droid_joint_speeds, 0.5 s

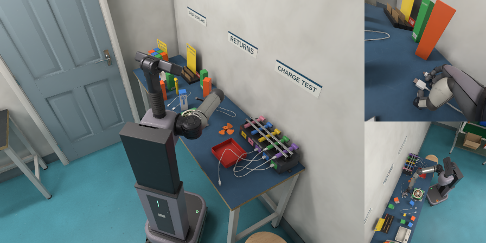R joints 95 16 34 67 50 14 -56, 649 -66 7, 8 37 -93, 97 -23 0, 16, tips 14 20 91, 14 60 92, 6 36 62, -8 33 55. Torso joints 772. Base. Camera -770 -486 1260, 67 30 -69, 33 -94 -9

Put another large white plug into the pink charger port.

[-0.03, 0.01, 0.03, 0.01, -0.06, 0.02, 0.03, 0.80, -0.001, 0.004, -0.001, 0.000, -0.005, 0.000, 0.000, 0.000, 0.000, 0.000, 0.000, 0.000, 0.000, 0.000, 0.000, 0.000]
